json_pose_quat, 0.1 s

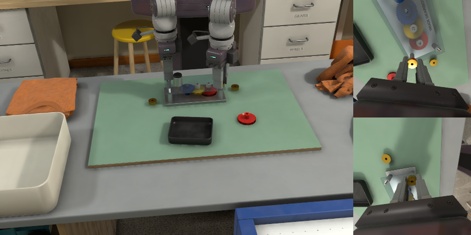R 366 -79 841, 0 0 -100, -99 -11 0, 23. L 421 83 840, 0 0 -100, -86 51 0, 23. Base. Camera 1485 22 1493, -80 -6 -59, -4 100 -5
{"right": {"position": [0.366, -0.079, 0.841], "rotation": [0.001, -0.745, 0.667, 0.001], "gripper": 0.023}, "left": {"position": [0.421, 0.083, 0.840], "rotation": [0.001, 0.497, -0.868, -0.001], "gripper": 0.023}, "base": [0.000, 0.000, 0.000]}

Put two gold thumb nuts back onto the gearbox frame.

{"right": {"position": [0.365, -0.079, 0.841], "rotation": [-0.001, -0.544, 0.839, 0.001], "gripper": 0.019}, "left": {"position": [0.422, 0.084, 0.841], "rotation": [0.002, 0.253, -0.967, -0.002], "gripper": 0.019}}
